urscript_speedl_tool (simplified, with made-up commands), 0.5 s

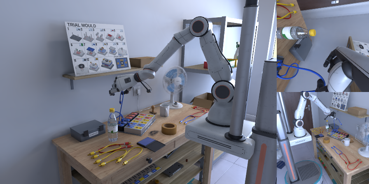R -149 376 1393, -43 64 64, -85 -5 -53, 30, tips 23 31 157, 23 102 158, 9 62 106, -14 57 94, -30 55 85. Base. Camera 641, 0 25 97, 100 0 0

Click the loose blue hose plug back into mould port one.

speedl(in_tool([0.000, 0.000, 0.000, 0.00, 0.00, 0.00]), a=5)
rq_move(200)
set_thumb([-0.001, 0.000, -0.002])
set_index([0.000, 0.000, 0.000])
set_middle([0.000, 0.000, 0.000])
set_ring([0.000, 0.000, 0.000])
set_little([0.000, 0.000, 0.000])
set_base([0.000, 0.000, 0.000])
